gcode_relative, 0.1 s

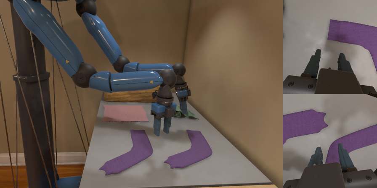R 605 -87 932, 0 0 -100, -66 -75 0, 40. L 675 210 932, 24 6 -97, 24 -97 0, 44. Base. Camera 704 -825 1306, -25 93 -28, 96 27 6

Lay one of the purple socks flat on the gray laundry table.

M100 (base) 9.4 0.3 0.0
